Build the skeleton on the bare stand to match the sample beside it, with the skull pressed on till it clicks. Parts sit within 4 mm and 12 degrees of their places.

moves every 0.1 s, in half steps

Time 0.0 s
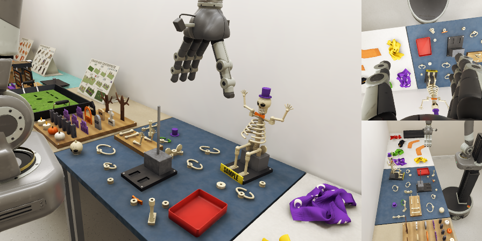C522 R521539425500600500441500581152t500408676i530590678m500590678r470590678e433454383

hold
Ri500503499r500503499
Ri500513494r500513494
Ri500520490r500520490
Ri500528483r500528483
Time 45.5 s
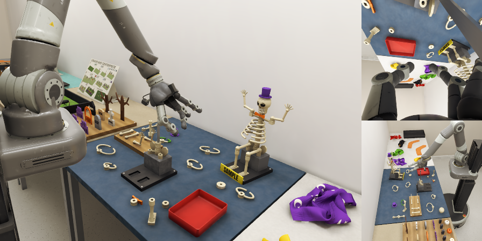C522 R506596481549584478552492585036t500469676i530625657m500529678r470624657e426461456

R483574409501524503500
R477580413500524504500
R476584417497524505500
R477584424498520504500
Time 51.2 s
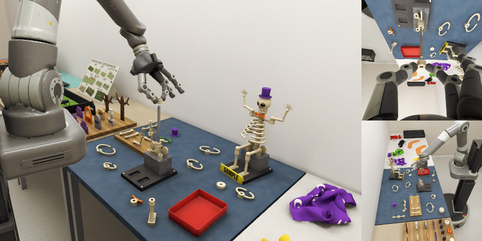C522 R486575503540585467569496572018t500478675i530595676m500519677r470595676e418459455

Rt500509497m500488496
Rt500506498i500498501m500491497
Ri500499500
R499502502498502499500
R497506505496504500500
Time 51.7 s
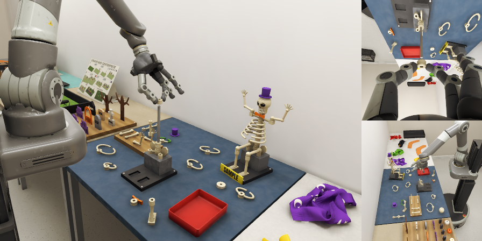C522 R486575503540585467569496572019t500477676i530593676m500519678r470594677e418460456

R497508505494504499500
R499508502496502500500
R498506499
R499506497
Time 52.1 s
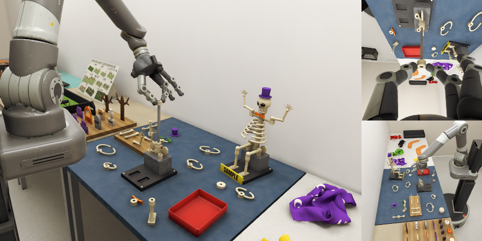C522 R485577503540584463570498571019t500477676i530594676m500519678r470594677e418461459

R500508500
R500510500
R500508500
R500508500
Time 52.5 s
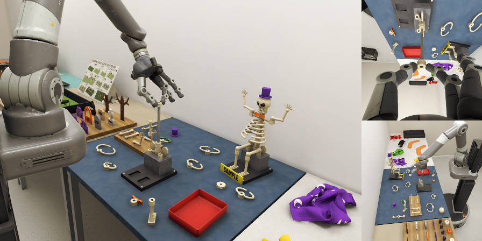C522 R485579503540584463570498571019t500477676i530594676m500519678r470594677e418462460

R500506500
hold
hold
hold
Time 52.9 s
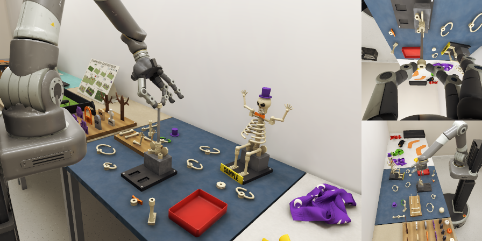C522 R485580503540584463570498571019t500477676i530594676m500519678r470594677e418462461

R499528502
R499558502
R499578502t500509497i500501500m500488496r500501500
R497584501t500510496m500486495
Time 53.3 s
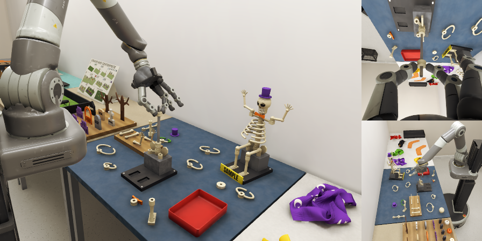C522 R485591503540584463571498571019t500477676i530594676m500519678r470594677e419466467

R497586501t500512496m500484494
R499586502t500513495m500481493
R499580502t500514495m500479492e500538550
R497568501t500515494m500478491
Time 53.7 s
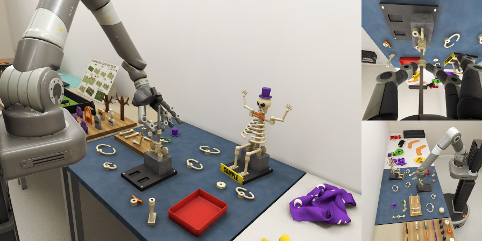C522 R485609503540584462571498571018t500478675i530595676m500519678r470595676e420475480

R497548501
R499532502
R497516501
hold
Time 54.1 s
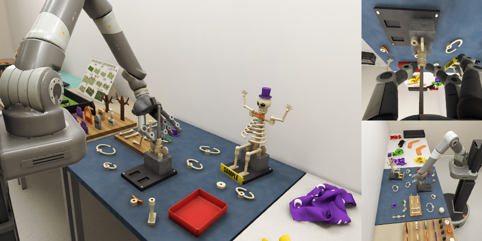C522 R485617503540584463571498571018t500478675i530595676m500519678r470595677e421479485

hold
R500500500500500500500
hold
hold
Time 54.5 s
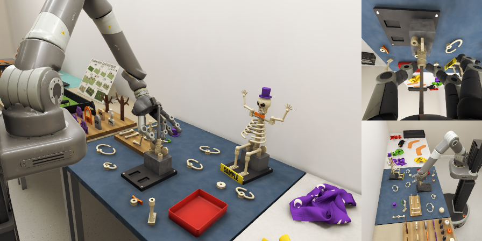C522 R485617503540584463570498571018t500478675i530595676m500519678r470595677e421479485

hold
R500500500
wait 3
Rt500514495m500479492
Rt500507498m500490497
R499498502t500499500m500500501
R496498503t500498500m500501500
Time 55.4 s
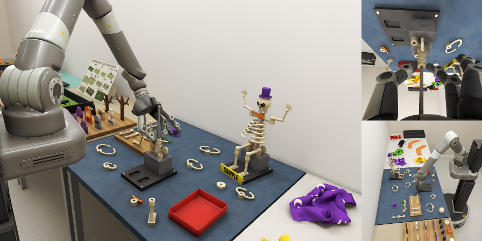C522 R485617503540584463570498571021t500477676i530595676m500521679r470595677e421479485

Rt500497500m500502500
R500500500t500497500m500503499
Rt500494500i500510495m500507499r500510495
Ri500519489r500517491
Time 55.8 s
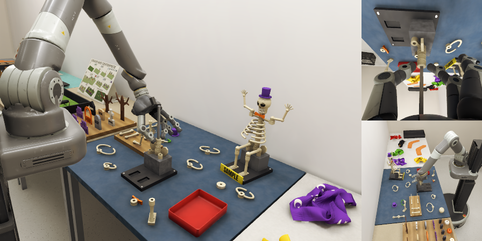C522 R485617503540584463570498571030t500473676i530600674m500525678r470600674e421479485

Ri500520488m500504500r500522486
R500500500i500518488r500518487
Ri500511492
Ri500508494r500508494
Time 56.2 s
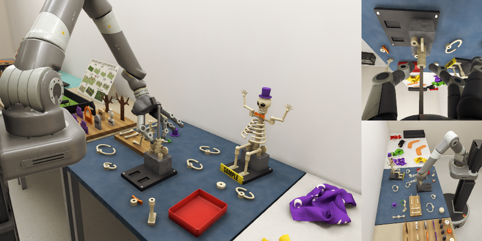C522 R485617504540584463570498571035t500470676i530621660m500528678r470620660e421479485

hold
R493494510i500503497r500503497
R483486527502500501500r500501499
R478488554504504502500
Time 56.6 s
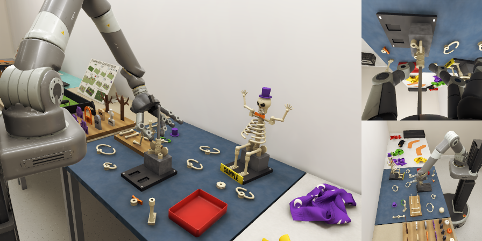C522 R482615508539584464571497571035t500470676i530624657m500528678r470624657e420479484

R479498582506510506500
R480510601512516511500
R481512608517524514500
R482512609521528516500
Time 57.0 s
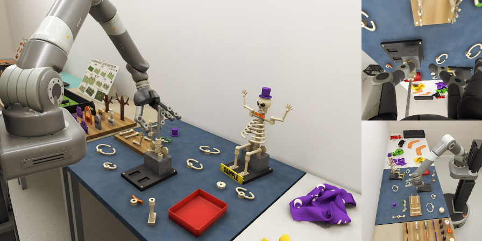C522 R478617530527590467581497559035t500470676i530624657m500528678r470625657e424485490

R482512610522528514500
R482512610523526512500
R480510609526526511500
R482506609526528511500
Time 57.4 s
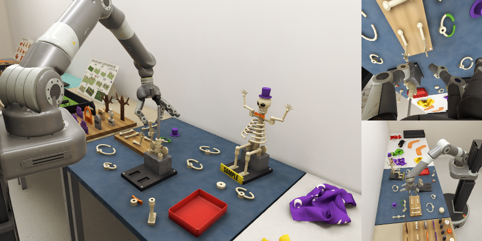C522 R473620555513597479591496540035t500470676i530625657m500528678r470625657e430494496

R482504610527528510500
R482502609528528508500
R481498608527528505500
R484496598523524503500
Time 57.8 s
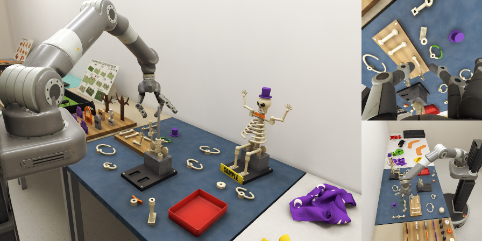C522 R469620580505600495598496519035t500470676i530625657m500528678r470625657e433504501

R488502586517516502500
R491514559512508499500
R497530526507504499500
R502526505
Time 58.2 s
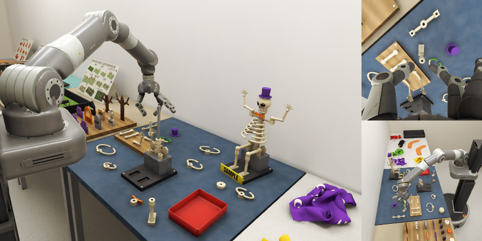C522 R468624590505600500599495513035t500470676i530625657m500528678r470625657e433513506

R503512499
hold
hold
R500502500
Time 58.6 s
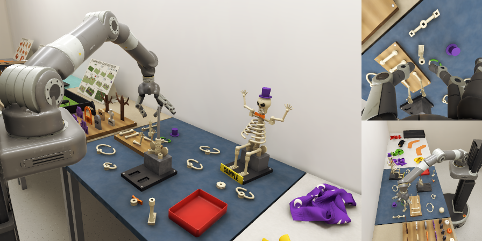C522 R468625590505600501599495513035t500470676i530625657m500528678r470625657e433513506

R503516499
R505530498
R505536498
R501538498
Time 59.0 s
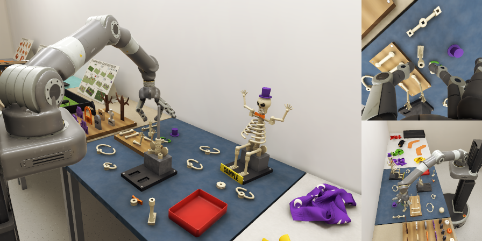C522 R468631590505600501599495513035t500470676i530625657m500528678r470625657e434517507

R501530498
R501518498
R500508500
hold
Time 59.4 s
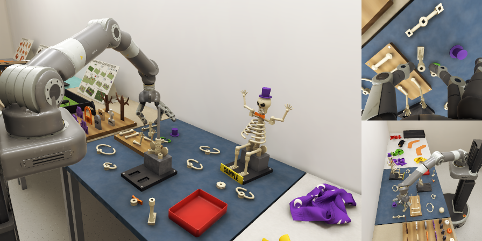C522 R468635590505600501599495513035t500470676i530625657m500528678r470625657e434519508

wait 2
Rt500504500m500496500
Rt500511500m500488500
Rt500511500
Rm500493500
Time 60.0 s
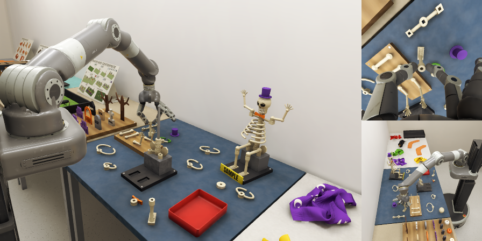C522 R468635590505600501599495513017t500478676i530625657m500519678r470625657e434519508

Rt500504499i500498502m500494498r500498501
Rt500508497i500495505m500486494r500493506
Rt500513494i500493506m500478490r500493506
Rt500513494i500492506m500478490r500492506
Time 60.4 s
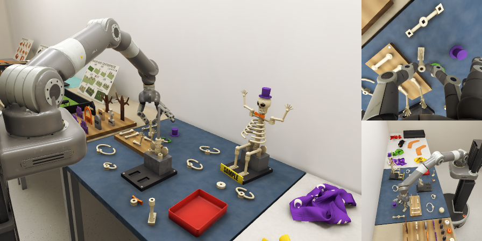C522 R468635590505600501599495513014t500480675i530621661m500517677r470619661e434519508

R499496497t500514495i500492506m500478491r500492506
R499478493498496499500i500492506r500492506
R497456485500490500500i500492505r500492505
R489438462500476500500i500492505r500492505
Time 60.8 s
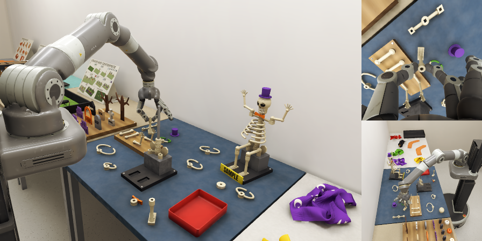C522 R468629587505600502598495519013t500480675i530609669m500517677r470608669e434514506

R483430439500460500500i500492505r500492505
R481432431500450500500i500492505r500492505
R482438429497446501500i500492504r500492504
R482444429497446501500
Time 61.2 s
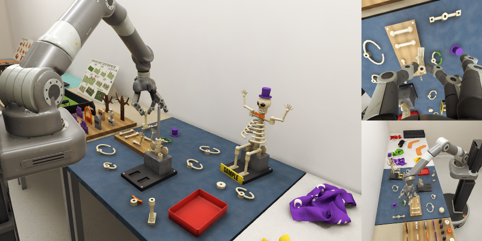C522 R463614572504600504584494555013t500480675i530599674m500517677r470599675e433492494

R482446427497444501500t500514494i500496502
R484452421497444501500i500496502r500497501
R487458418497446501500
R492468414497446501500
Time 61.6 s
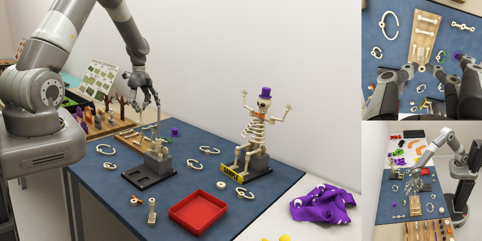C522 R460605557503600505558494582013t500481675i530596676m500517677r470595676e435476478

R495478411497444501500
R499488409497444501500
R504496409497446501500
R508506409497446501500
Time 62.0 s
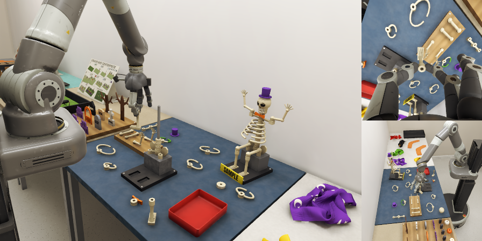C522 R459602537501600506518494598013t500481675i530595676m500517678r470595676e437466463

R510514410497446501500
R512520411497446501500
R515526413497446501500
R516532415497446501500
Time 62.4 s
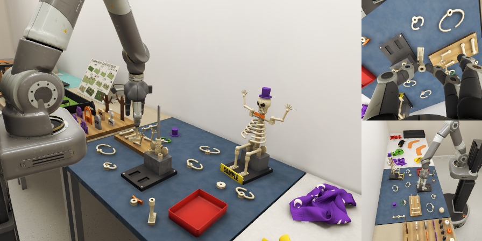C522 R462607515498600505470495595013t500481675i530595676m500517678r470595676e440463453

R516534415499446502500
R514542415500446500500
R514550419500448500500
R510560435498462499500
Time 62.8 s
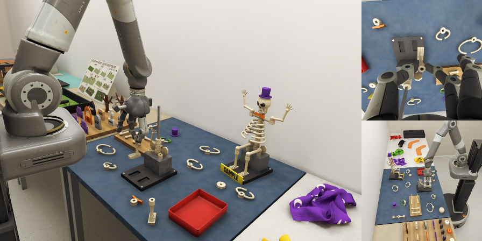C522 R465617497496600504435495576013t500481675i530595677m500517678r470595676e447463447

R508564455498476499500
R504554475498488499500
R503540490
R500522500500500500500
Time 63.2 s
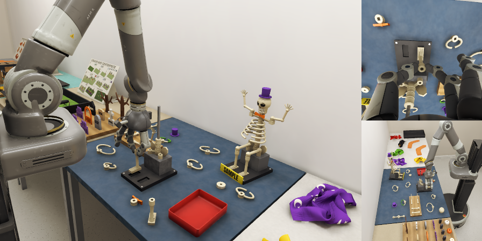C522 R465628492496600503429496570013t500481675i530595677m500517678r470595676e454468452

hold
hold
hold
hold
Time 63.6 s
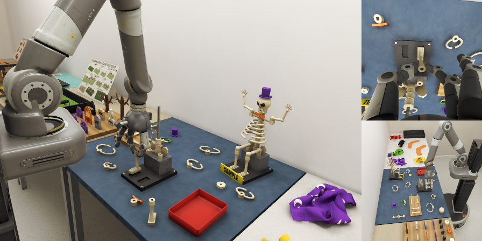C522 R465629492496600503429495571013t500481675i530595677m500517678r470595676e455469453

R501504498501500503500
R501508498499500506500
R501510498
R500512500
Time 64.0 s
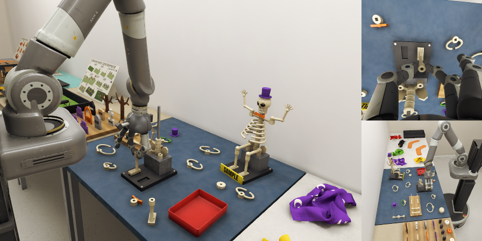C522 R465631492493600502429494571013t500481675i530595677m500517678r470595676e458471453

R499510502
R500510500
R501510498
R500510500
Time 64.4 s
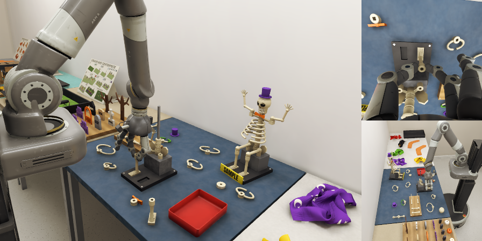C522 R465633492493600502429494571013t500481675i530595677m500517678r470595676e459472454

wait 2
Rt500511496m500482493
Rt500504499m500493498
Rt500499500m500501500
Rt500498500m500502500
Rt500497500m500503500
Rt500496500m500503500
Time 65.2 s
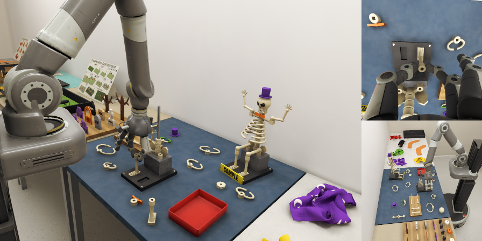C522 R465633492493600502429494571018t500478675i530595677m500520678r470595676e459473455

Rt500491500i500514493m500508500r500513493
Rt500493500i500519490r500517491
Ri500517490r500517490
Ri500512491r500515490
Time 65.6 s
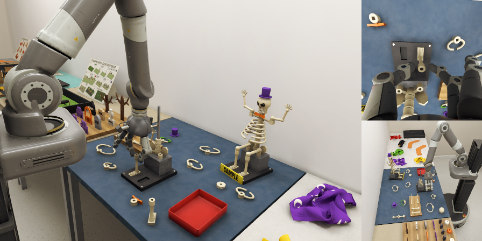C522 R465633492493600502429494571032t500471675i530611668m500527678r470610668e459473455

Rt500499500i500509493r500513490
Ri500510492r500510492
R501498498i500507494r500506495
R502478496i500504496
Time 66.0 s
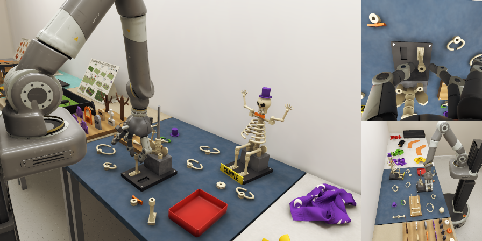C522 R465633492493600502429494571034t500470676i530623659m500528678r470623658e459472455

R504456493499504502500t500499500
R513442468498520504500i500505496
R526442439494534506500i500505496
R537458413493544510500
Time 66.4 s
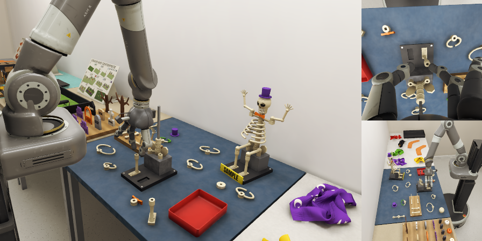C522 R468622485492600502440494580035t500470676i530623659m500528678r470624657e454465443

R543480398494552511500i500502498
R544496392494554511500
R544502389493552512500
R542502388495552513500
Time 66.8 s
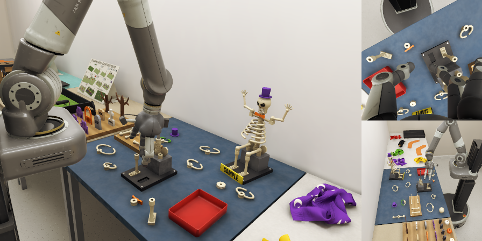C522 R476619464485599502472493596035t500470676i530624657m500528678r470625657e456463429

R539502389496552512500
R536504387497552510500
R534504391499550511500
R530506402500538509500
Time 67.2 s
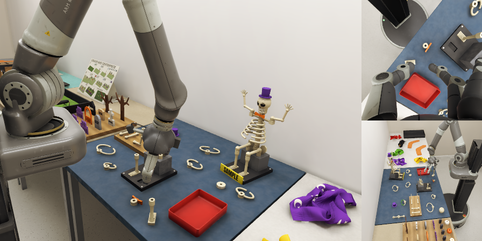C522 R485620436478597510517494598035t500470676i530625657m500528678r470624657e460464416

R524512417499524506500
R514524453498512504500
R506532485
R501524498
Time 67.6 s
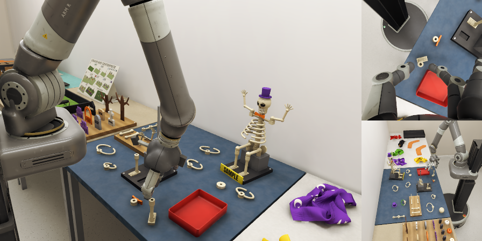C522 R488625425476596513529494595035t500470676i530625657m500528678r470624657e465468409

hold
hold
hold
R502516501499500497500
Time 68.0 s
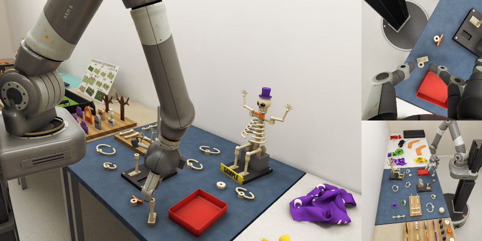C522 R488626425476596512529495596035t500470676i530625657m500528678r470624657e466468409

R502530501
R502534501
R502534501
R500526500
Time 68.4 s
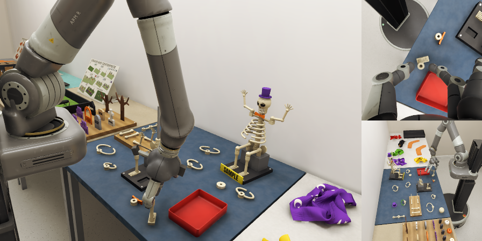C522 R489632425477596512529495596035t500470676i530625657m500528678r470624657e473473409

R498516499
R498508499
hold
hold
Rt500504500m500496500
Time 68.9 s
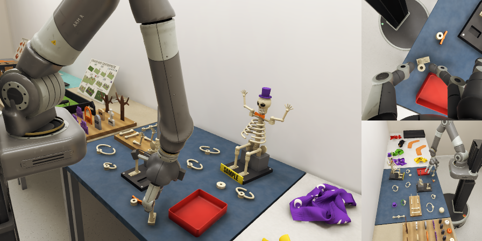C522 R489635425477597512529495596035t500470676i530625657m500528678r470624657e474475409

Rt500511500m500488500
Rt500511500m500488500
Rt500511500m500494500
Rt500504499i500499501m500494498r500499501
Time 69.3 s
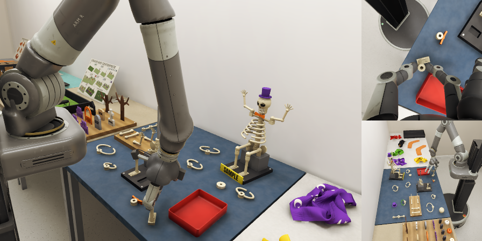C522 R489635425477597512529495596015t500479676i530625657m500518678r470624657e474475409

Rt500508497i500494505m500486494r500493506
Rt500512494i500493506m500477489
Rt500513495i500492506m500477490r500492506
R500496500498498499500t500513494i500492506r500492506
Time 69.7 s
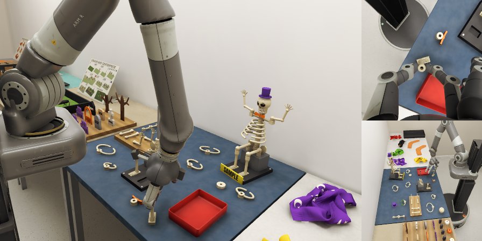C522 R489635425477597512529495596012t500481675i530619662m500516677r470619662e474475409

R500478509498490499500t500513495i500492506r500492506e482484520
R496462520500478500500i500492505r500492505e470474527
R490464535500460500500i500492505r500492505
R489476546500448500500i500492505r500492505
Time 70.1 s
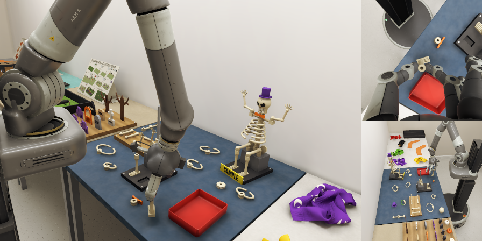C522 R488629429476597507511495599012t500481675i530608669m500516677r470608670e469470414

R490486549499442502500i500492505r500492505
R491492547499442502500i500492505r500492504
R490494549500442500500
R488494548500442500500
